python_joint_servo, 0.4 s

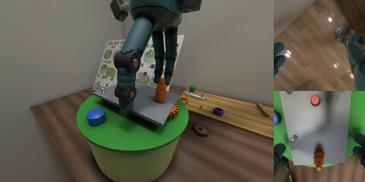R joints 118 57 -94 127 104 -69 138, 338 -81 156, 4 3 -100, 67 -74 0, 110, tips 0 -64 145, 12 62 147, -12 63 146. L joints 90 128 -55 127 -56 101 -63, 233 419 302, 1 0 -100, -1 -100 0, 112, tips 0 65 146, 12 -64 147, -12 -64 147. Torso joints 477. Base. Head -14 24. Camera 198 -22 215, 89 -22 -41, -24 -97 0
right.servo_j([2.053, 0.992, -1.633, 2.209, 1.821, -1.211, 2.403])
right.gripper.move(0.110)
right.move_thumb(0.000, -0.064, 0.145)
right.move_index(0.012, 0.062, 0.147)
right.move_middle(-0.012, 0.063, 0.146)
left.servo_j([1.577, 2.230, -0.966, 2.210, -0.972, 1.762, -1.106])
left.gripper.move(0.112)
left.move_thumb(0.000, 0.065, 0.146)
left.move_index(0.012, -0.064, 0.147)
left.move_middle(-0.012, -0.064, 0.147)
torso.move(0.477)
base.move(0.000, 0.000, 0.000)
head.move(-0.244, 0.421)

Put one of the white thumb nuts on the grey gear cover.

right.servo_j([2.026, 1.243, -1.605, 2.332, 1.850, -1.271, 1.930])
right.gripper.move(0.080)
right.move_thumb(0.000, -0.051, 0.145)
right.move_index(0.012, 0.045, 0.147)
right.move_middle(-0.012, 0.044, 0.146)
left.servo_j([1.574, 2.227, -0.969, 2.210, -0.975, 1.761, -1.106])
left.move_thumb(0.000, 0.066, 0.146)
left.move_middle(-0.012, -0.065, 0.147)
